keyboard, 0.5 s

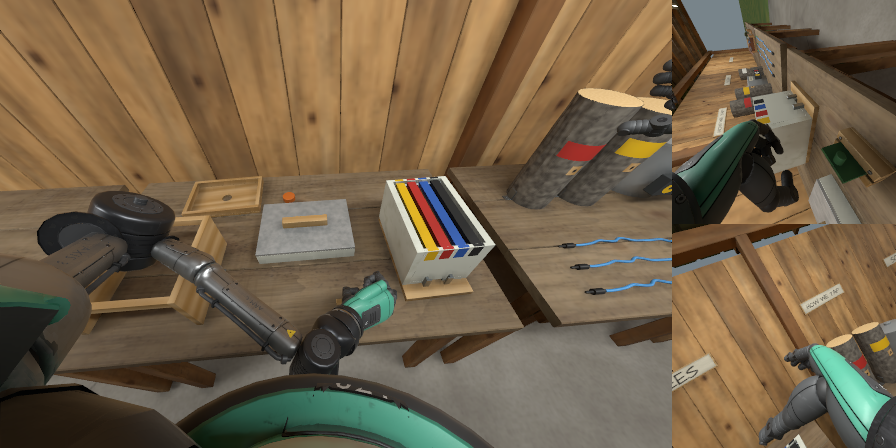R 390 103 297, -61 20 76, 69 -34 64, 96, tips 15 -12 123, 21 106 124, 4 106 125, -13 107 122, -28 104 102. L 62 451 221, -7 56 83, -100 0 -8, 14, tips 17 -26 106, 17 -67 107, 6 -43 74, -10 -40 66, -22 -39 60. Base. Head 10 47. Camera 587, 0 75 66, 100 0 0

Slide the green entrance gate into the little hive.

L> a18 f44 w2 x1 thumb 1 -1 0 index -1 -2 2
